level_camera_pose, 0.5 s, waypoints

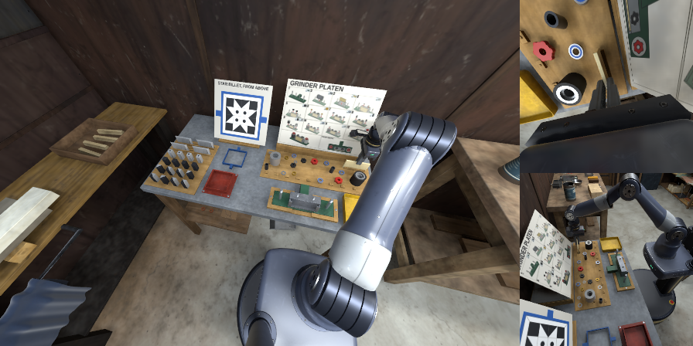R 472 635 529, 0 100 0, 23 0 97, 6. Base. Camera 703, 0 81 59, 100 0 0
R618659382500600500523500597006 B500500500

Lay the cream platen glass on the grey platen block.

R618656382500600500523500597000
